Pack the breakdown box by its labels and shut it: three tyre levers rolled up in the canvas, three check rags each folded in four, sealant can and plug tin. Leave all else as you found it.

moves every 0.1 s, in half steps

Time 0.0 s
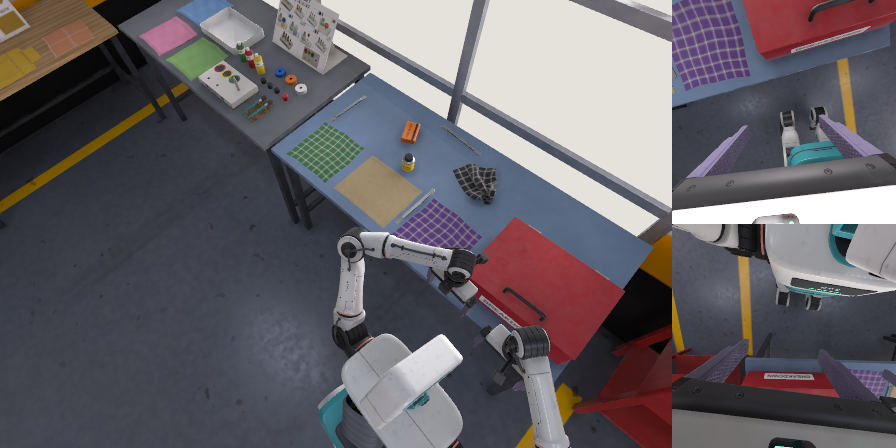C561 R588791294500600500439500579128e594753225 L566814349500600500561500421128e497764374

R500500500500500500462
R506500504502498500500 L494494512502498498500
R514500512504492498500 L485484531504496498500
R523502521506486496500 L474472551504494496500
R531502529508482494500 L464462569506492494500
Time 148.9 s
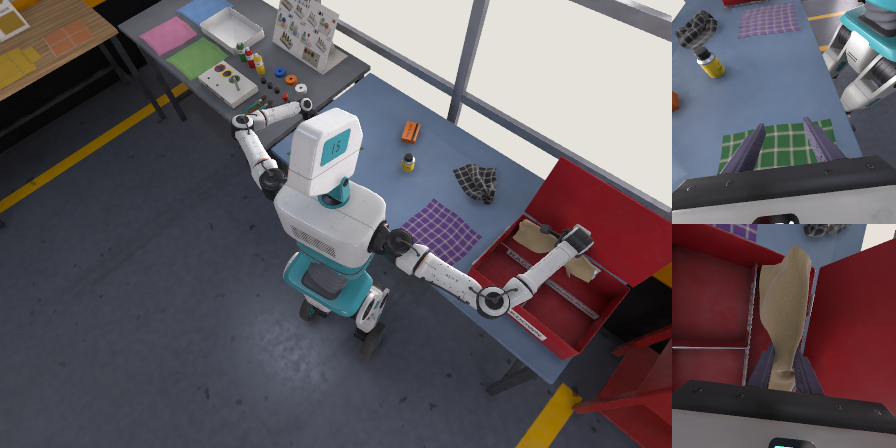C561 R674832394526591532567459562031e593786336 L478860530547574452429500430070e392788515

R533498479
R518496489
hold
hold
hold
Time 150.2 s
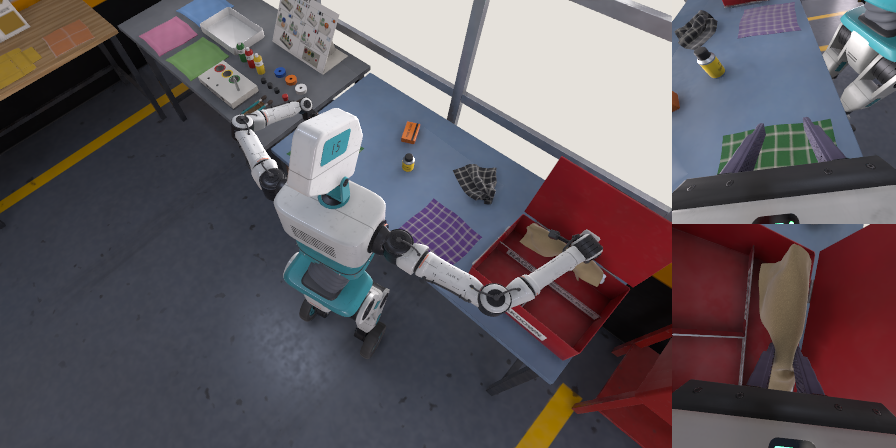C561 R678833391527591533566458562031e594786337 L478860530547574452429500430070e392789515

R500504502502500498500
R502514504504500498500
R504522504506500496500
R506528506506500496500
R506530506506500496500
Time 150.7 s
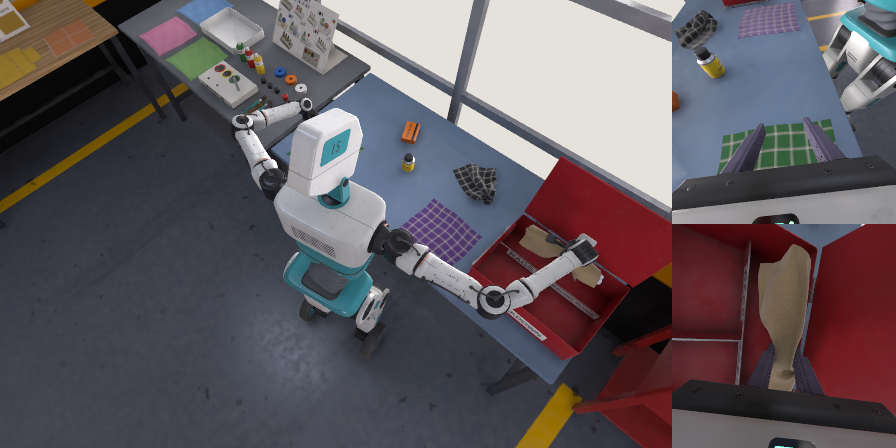C561 R679839392529588537565454560031e593786335 L478860530547574452429500430070e392789515

R508530506508500494500
R506530504508500494500
R506530504506500496500
R506530508506498494500
R506530508508500494500
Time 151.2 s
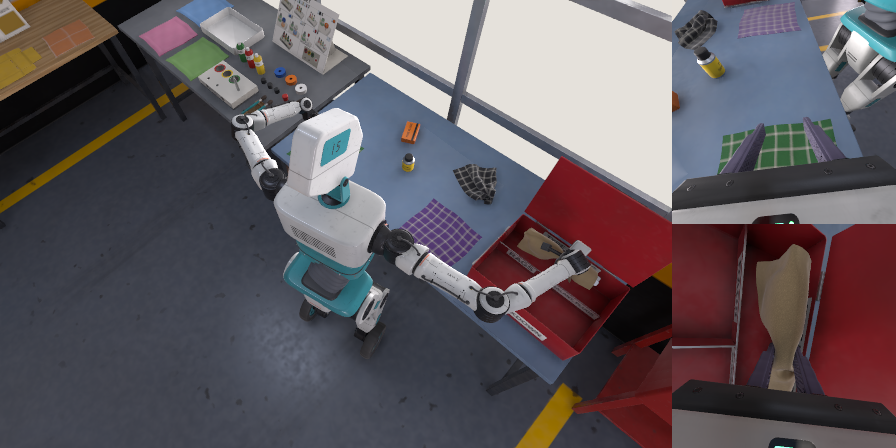C561 R682847394532585542563447557031e591786334 L478860530547574452429500430070e392789515

R504530504508500494500
R504530504506500494500
R506530506506500494500
R506530506506500492500
R504530506504500494500
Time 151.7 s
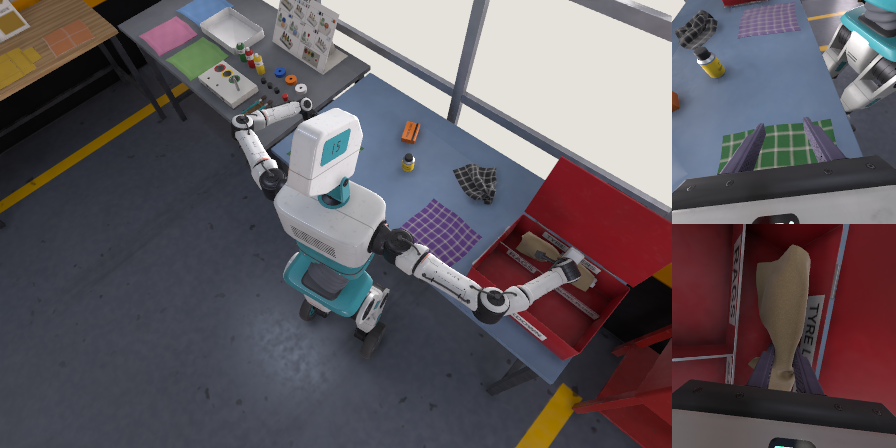C561 R683858396538579548559440553031e591787333 L478860530547574452429500430070e392789515

R502530504502500496500
R502532502500500500500
R498532500496500504500
R494526494490500510500
R488522488484500515500
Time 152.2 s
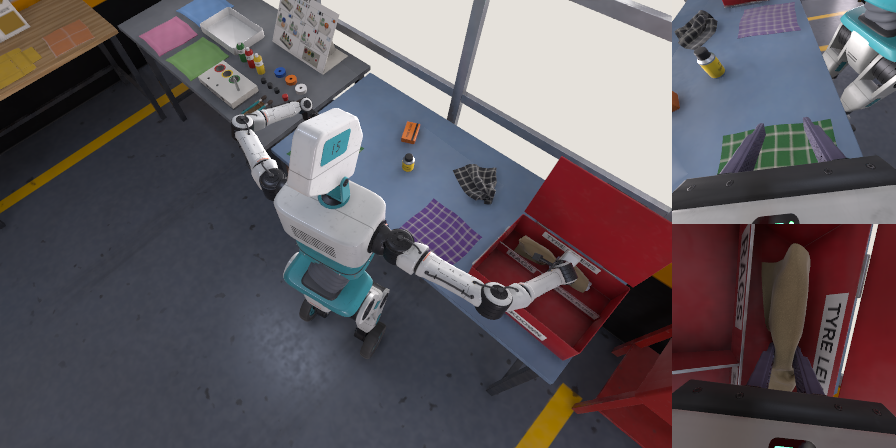C561 R683866395533583544562445556031e594787337 L478860530547574452429500430070e392789515

R488518488482500515500
R490516488484500515500
R490512488484500515500
R490510490485500517500
R490508492485500517490
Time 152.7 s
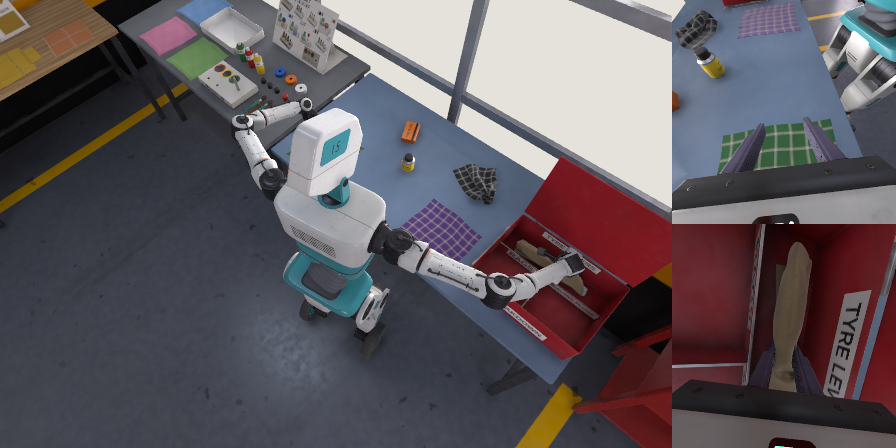C561 R680870393520593531568464563030e598788344 L478860530547574452429500430070e392788515

R490508490485502517500
R492508490485502517500
R494506492485500517500e524500551
R494506494484500515500e524498555
R496504496486502512500
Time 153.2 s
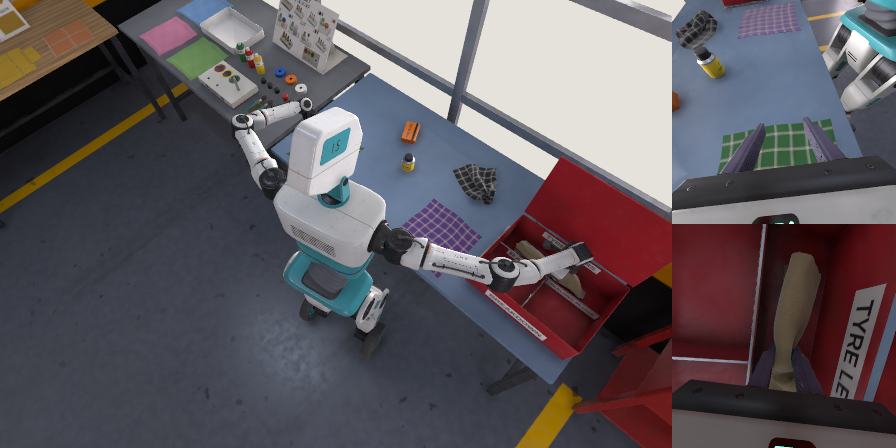C561 R678872391507598517572484567030e604789357 L478860530547574452429500430070e392788515

R496504496490500510500
R496502498492500510500
R498502498
hold
hold
R500502500500502502526
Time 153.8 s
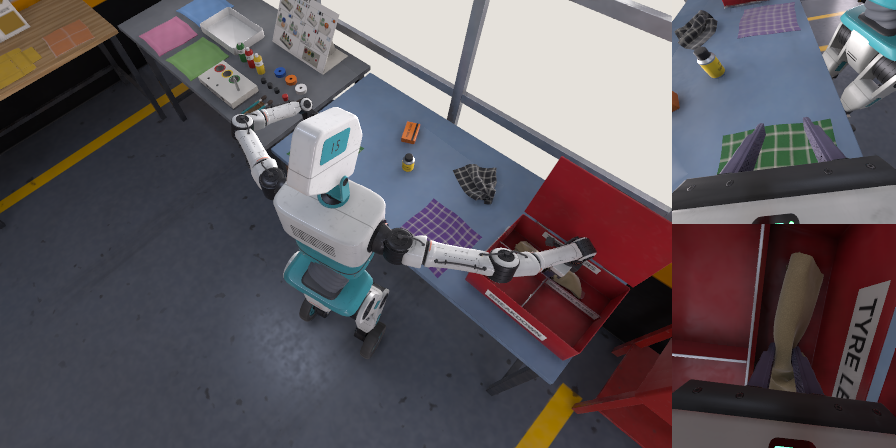C561 R678873391502599512573491568030e606790365 L478860530547574452429500430070e392788515

R502502502
hold
R502498502502500500500
R502498504
R502500504
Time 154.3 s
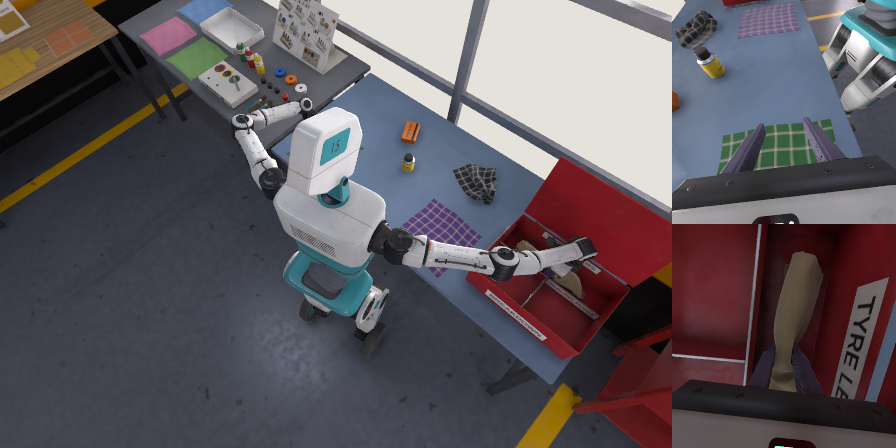C561 R678873391501599512573491568030e606790366 L478860530547574452429500430070e392788515

R502500504
hold
hold
hold
hold
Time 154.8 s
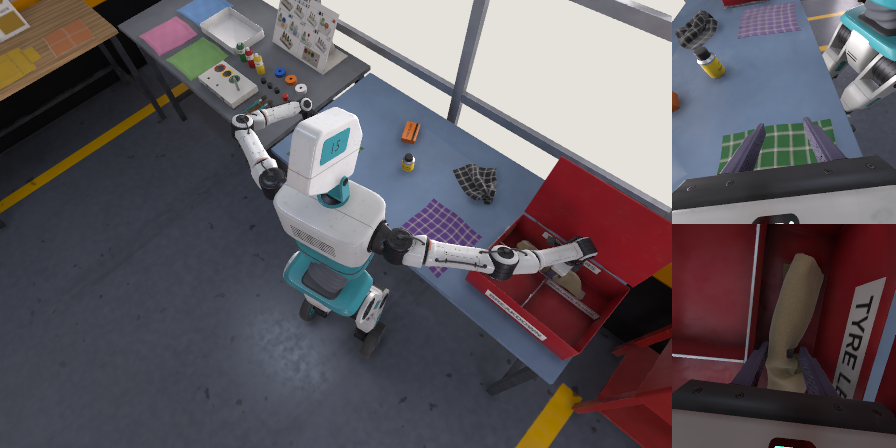C561 R679873391501599512573491567056e606791367 L478860530547574452429500430070e392788515

hold
hold
R500486500
R500470500
R500454498
R498446498
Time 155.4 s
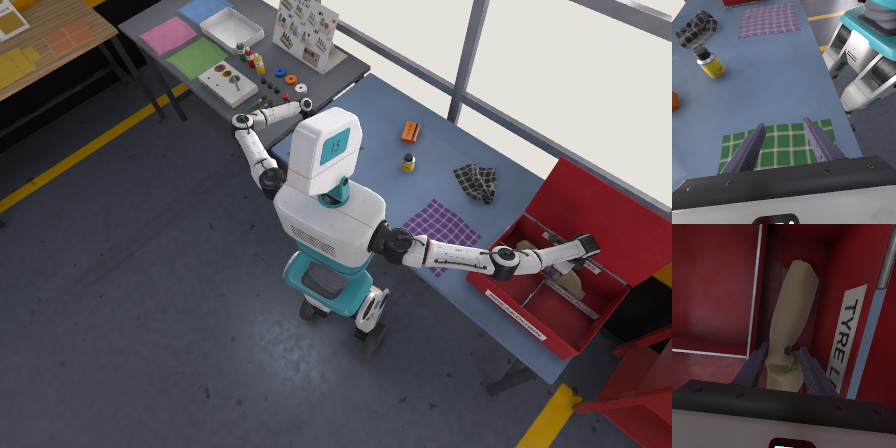C561 R679867392501599512573491568056e606788365 L478860530547574452429500430070e392788515

R496442498502500498500
R492440500
R488442504500500498500
R484444509498498498500
R480448511496498498500
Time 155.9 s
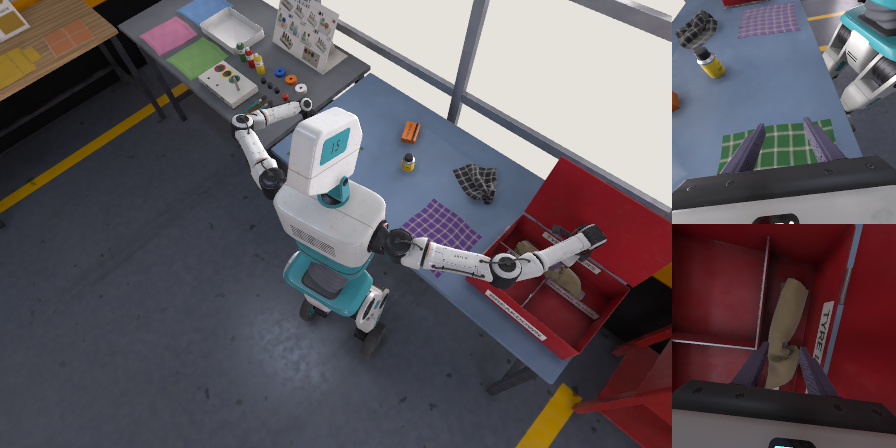C561 R676851392504599512573489568056e604784357 L478860530547574452429500430070e392788515

R476448515496498498500
R474450515496498498500
R475450517498498498500
R473452517498500498500
R471452519498500498500
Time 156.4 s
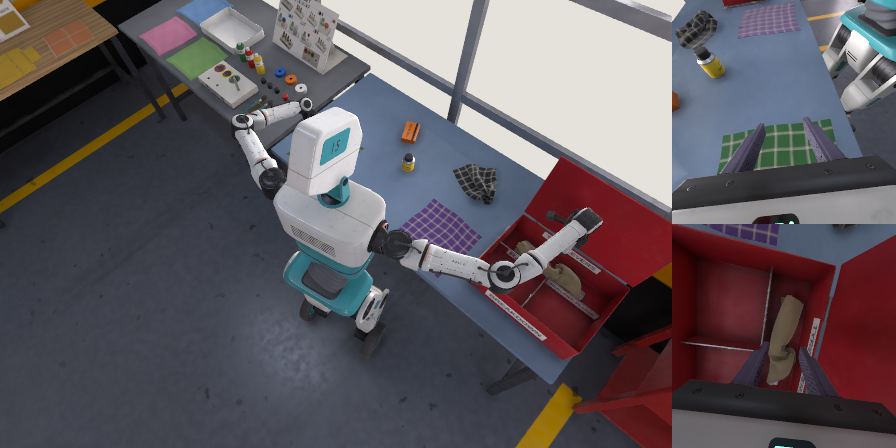C561 R670837397506599510571489569056e602782352 L478860530547574452429500430070e392788515

R467458521498498498500
R463462525
R465468525498500500500
R467474523
R471482519
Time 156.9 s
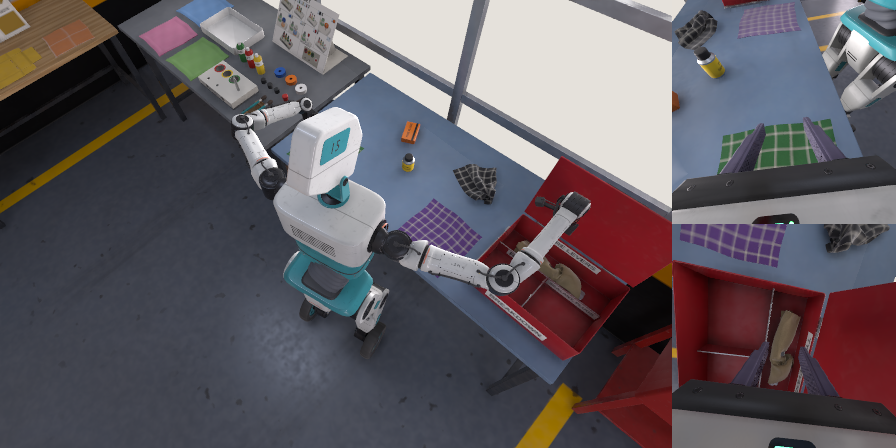C561 R661827402508599508571489570056e601782350 L478860530547574452429500430070e392788515

R478486513
R490492506
R496498502
hold
R500500500
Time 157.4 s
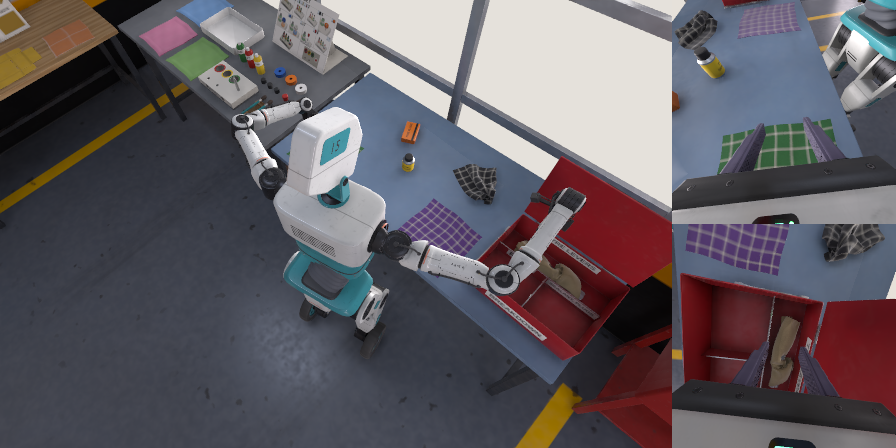C561 R657825405508599508571489570056e601782350 L478860530547574452429500430070e392788515

R498500502500500502474 L500500500500498500460
R480500513500496502500 L506496506502494502500
R459500525498492502500 L512492512502488506500
R437500538496488502500 L517488515504482510500
R422500547496484502500 L521488519506478512500
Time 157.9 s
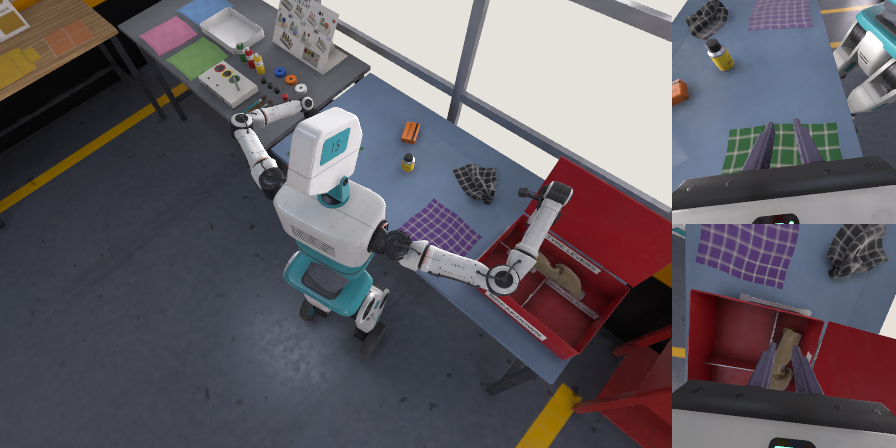C561 R647825412506600506566491575030e601782350 L481858533548578460437499423030e392786515

R416500549496482504500 L523486521506476512500
R414500551496482504500 L523484523504476512500
R414500551496484504500 L523484523504476512500
R414500551496484504500 L523486521506476512500
R416502551496482506500 L523486521506476512500
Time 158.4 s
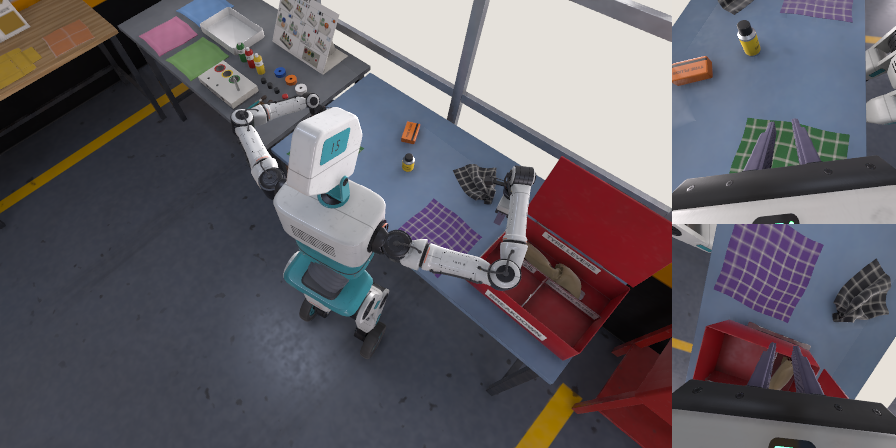C561 R623825425503600503553496585030e602781354 L487854539546585475457497410030e394782516

R416502551496482506500e511482536 L523484521506476512500e520474507
R414502551496482504500 L523484523506476512500
R414504549498480502500 L521484521506476512500
R414510547500476500500 L521486521504476512500
R415514545500474498500 L523484521504476512500
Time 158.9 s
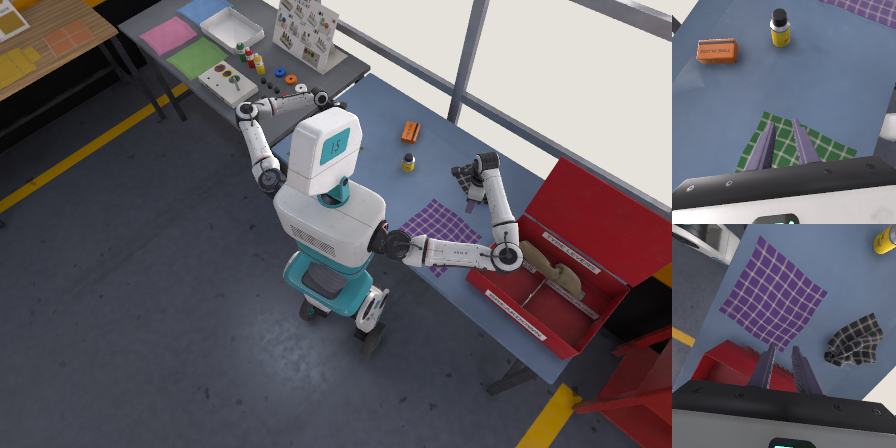C561 R602826438501600500537499593030e605777365 L492850544540591488477498403030e399776518

R415516545500472498500 L523486519504476512500
R415518545500470498500 L523486515504476512500
R413518545502470498500e502482562 L524486513502476512500
R413518543502470496500 L526488511500474512500
R415518543500470496500 L528490509498474512500e550472506
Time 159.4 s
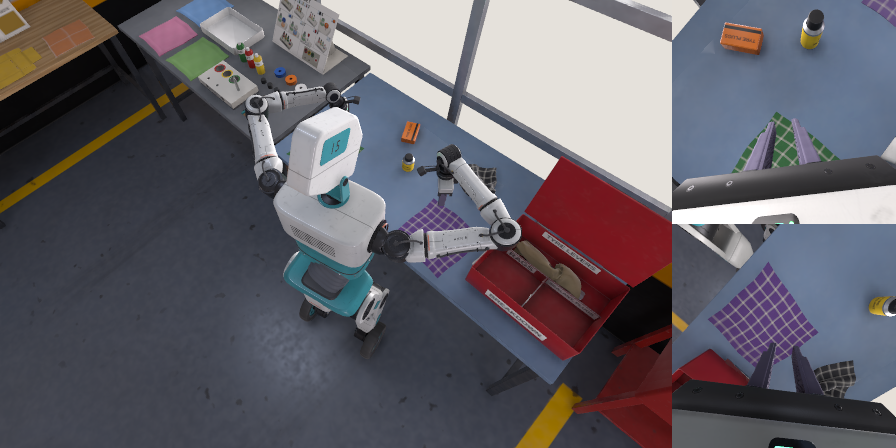C561 R576832451506600501507498600030e607773382 L500846548530595500503499400030e410770520

R415518545500470498500 L530490507498476510500
R415518545502470498500 L532488505498476510500
R415518545502468496500 L530490505496474510500
R415518545502470496500 L530490505496474510500
R413518545502470498500e465492589 L530490505498474510500
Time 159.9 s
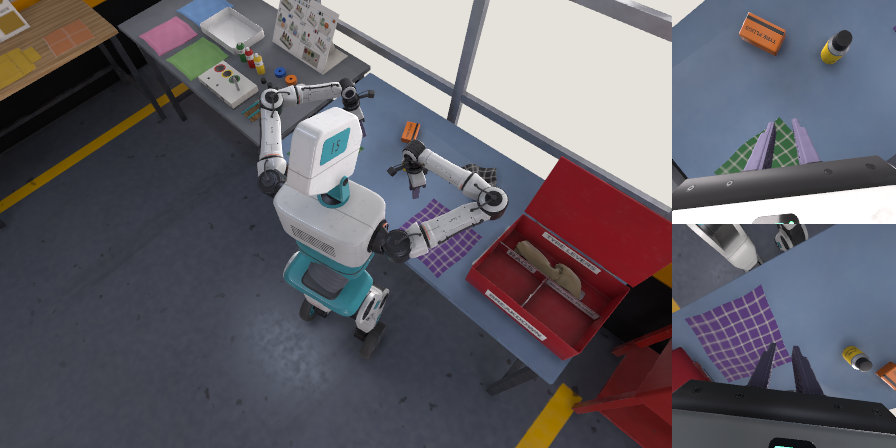C561 R555836463509600503481499598030e602770407 L507844550521598503525497403030e425765521

R413518543502470498500e457490587 L530488505498476510500
R417516543502470496500 L528488503498476510500
R423516541500472496500 L526492503498476510500
R429516536500476498500 L524492503498480510500
R443512530502480500500 L520494503498484506500
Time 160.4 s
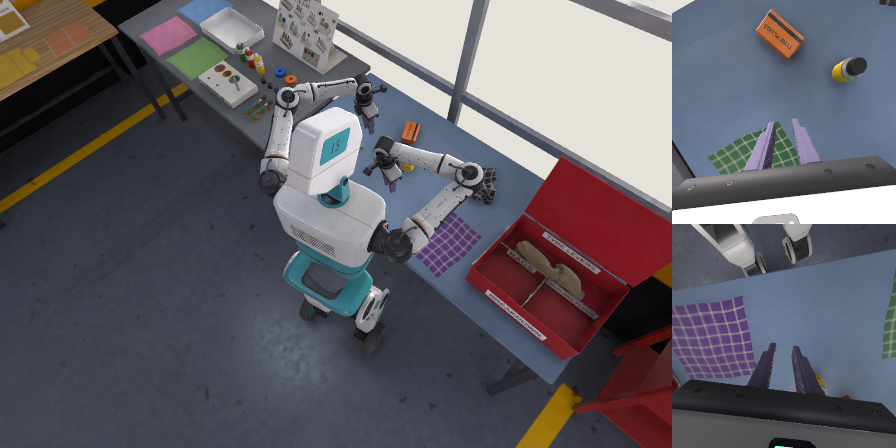C561 R533841474512599506455500589030e588769430 L515841551510599504546499411030e440763519

R459508521502486500500 L514494502500488504500
R478504511502492500500 L508496500500494502500
hold
R500500500 L500502500500500500500
hold
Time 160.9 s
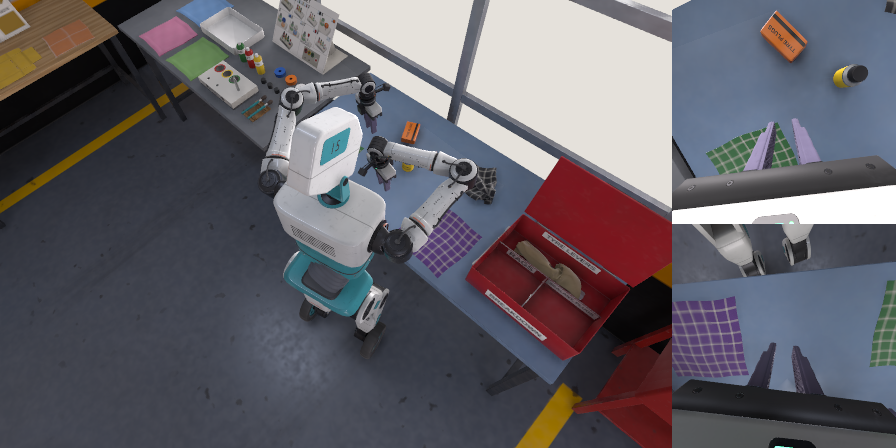C561 R527842477511599507449499586030e584770435 L517840551508600505551500414030e443763519

hold
hold
B500500505
B500500518
B500500536
R498500502 L496500502 B500500550
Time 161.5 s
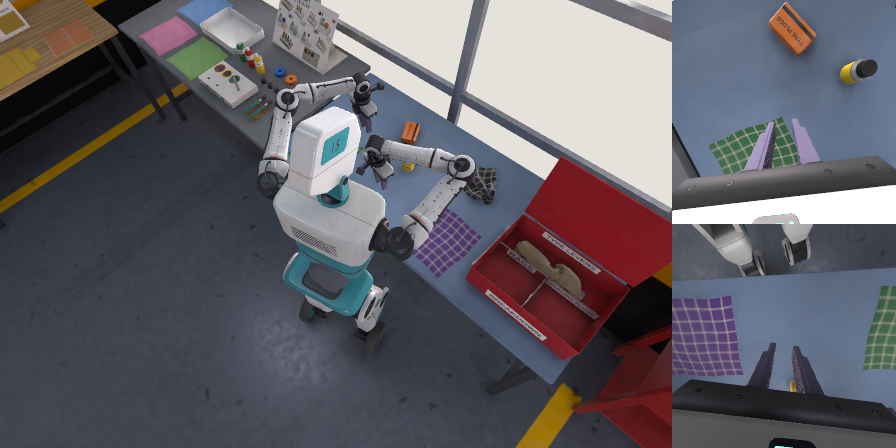C561 R523842480511599508445499583030e583770441 L509840553507600505556500417030e437763517

B500500557
B500500556
B500500547
B500500531
B500500513
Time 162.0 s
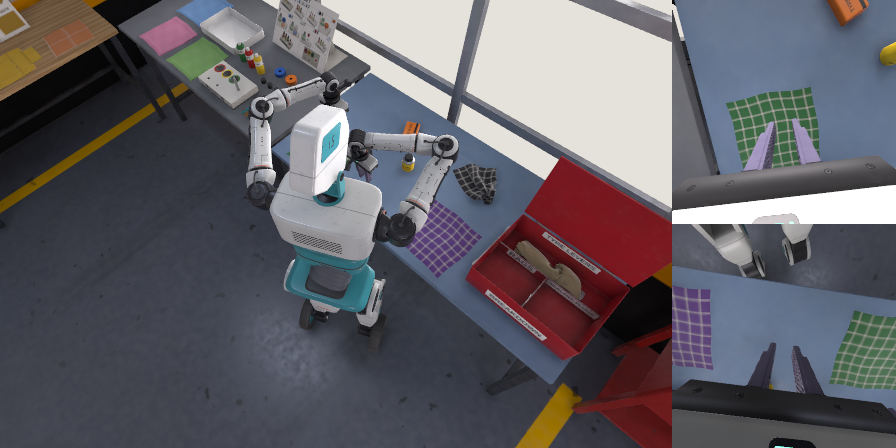C561 R508842488509599510431499572030e574770461 L481840558507600506569500428030e416763508

L504500500
R502500500 L504500500
hold
hold
L500500500 B500500501
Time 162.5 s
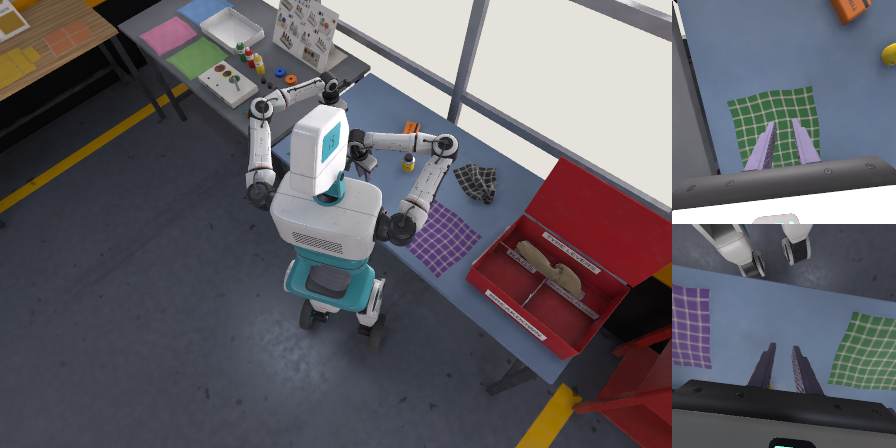C561 R508842488509599510430499571030e574770461 L480840558506600506570500429030e416763508

B500500510
B500500527
L496500500 B500500544
R496500500 B500500556
L496500500 B500500560
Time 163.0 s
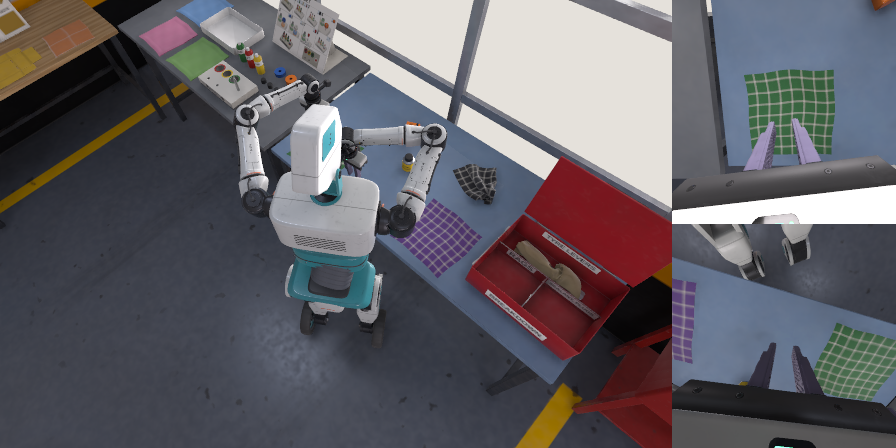C561 R497842492508599511422499562030e566770473 L461840557506600507578500438030e404763501

B500500556
B500500545
B500500529
L504500500 B500500512
R504500500 L506500502
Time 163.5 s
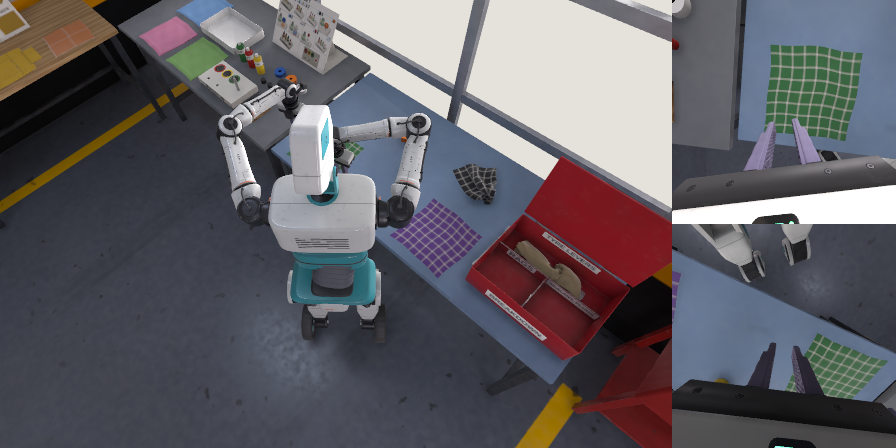C561 R484842494506599512414500551030e555770485 L439840554505600508586500450030e390763490

hold
L500500500
hold
hold
hold
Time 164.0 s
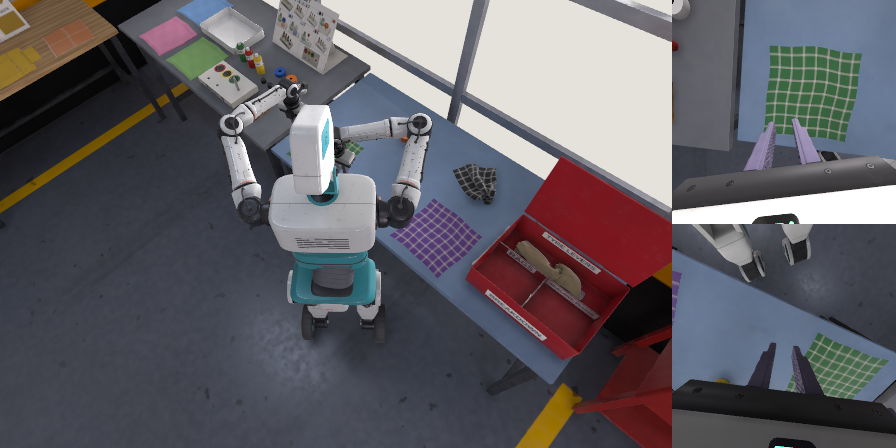C561 R485842494506599512414499551030e555770485 L440840554505600508586500449030e391763490

R496504504500508500500 L498504500500508500500
R492508506500518502500 L496510498500518502500
R488514508500526502500 L492514498500526502500
R486516512500532502500 L490516498500532502500
R484518515498536504500 L490518496500536502500
